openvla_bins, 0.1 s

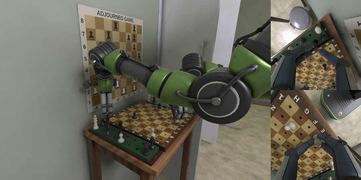R 180 114 645, 0 96 28, 30 27 -91, 4, tips 0 -10 144, 12 11 146, -12 10 146. L -116 83 603, 0 96 28, -21 -28 94, 19, tips 0 19 145, 12 -18 146, -12 -18 146. Base. Camera 327, 0 -96 -28

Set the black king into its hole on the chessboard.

129 130 129 121 130 128 0 128 128 128 128 128 128 128 128 128 129 133 130 128 128 128 39 128 128 128 128 128 128 128 128 128 128 128 128
